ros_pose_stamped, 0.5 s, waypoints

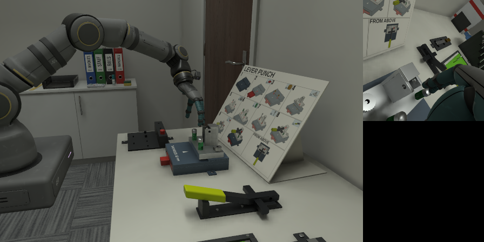R 564 117 127, -1 -4 -100, 24 -97 3, 81, tips 12 -10 103, 18 86 105, 3 89 105. Base. Camera 365 -678 385, 18 93 -31, 98 -20 -1
pose: {position: {x: 0.5638, y: 0.1172, z: 0.1266}, orientation: {x: 0.992, y: 0.123, z: -0.008, w: 0.018}}
gripper: {position: 0.0806}
thumb: {thumb_x: 0.0122, thumb_y: -0.0103, thumb_z: 0.1033}
index: {index_x: 0.0177, index_y: 0.0858, index_z: 0.1053}
middle: {middle_x: 0.0034, middle_y: 0.0892, middle_z: 0.1051}
base: {forward: 0.0000, left: 0.0000, turn_left: 0.000}

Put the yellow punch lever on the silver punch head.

pose: {position: {x: 0.5538, y: 0.0148, z: 0.1470}, orientation: {x: 0.992, y: 0.081, z: 0.099, w: 0.012}}
gripper: {position: 0.0470}
thumb: {thumb_x: 0.0124, thumb_y: 0.0099, thumb_z: 0.1046}
index: {index_x: 0.0176, index_y: 0.0700, index_z: 0.1055}
middle: {middle_x: 0.0034, middle_y: 0.0676, middle_z: 0.1053}
